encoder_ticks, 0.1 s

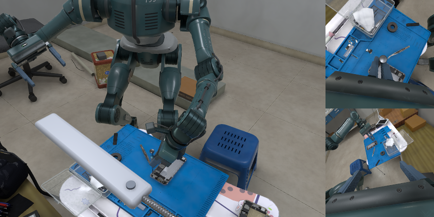R joints 21 52 3 117 -84 84 -13, 435 -238 755, 34 72 -60, 78 -57 -24, 110. L joints 60 16 -36 44 68 -92 -84, 603 150 568, -6 -49 -87, -99 14 0, 9. Torso joints 98. Camera 1133 235 1196, -78 -9 -61, -13 99 2
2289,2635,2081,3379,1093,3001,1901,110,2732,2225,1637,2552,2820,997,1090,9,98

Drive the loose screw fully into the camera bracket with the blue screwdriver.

2289,2635,2081,3379,1093,3001,1901,110,2671,2262,1663,2687,2797,1033,1270,0,98
